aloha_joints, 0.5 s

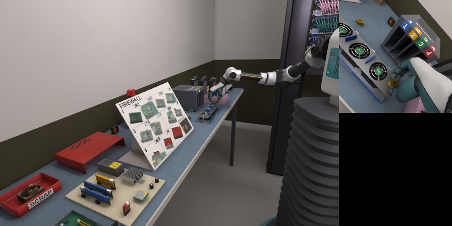R joints 11 54 88 53 -62 1, 482 -538 54, 0 0 -100, 100 -4 0, 19, tips 15 30 124, 24 64 125, 6 65 125, -10 40 63, -21 39 56. Torso joints 395. Base. Camera 563 854 479, 17 -92 -34, -99 -16 -6
[0.193, 0.944, 1.535, 0.928, -1.085, 0.014, 0.20, 0.015, 0.030, 0.124, 0.024, 0.064, 0.125, 0.006, 0.065, 0.125, -0.010, 0.040, 0.063, -0.021, 0.039, 0.056, 0.395, 0.000, 0.000, 0.000]

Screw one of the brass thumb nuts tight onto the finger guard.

[0.342, 0.612, 1.516, 0.065, -1.482, 0.955, 0.04, 0.017, 0.051, 0.118, 0.022, 0.055, 0.122, 0.005, 0.054, 0.122, -0.010, 0.041, 0.058, -0.021, 0.040, 0.053, 0.395, 0.000, 0.000, 0.000]
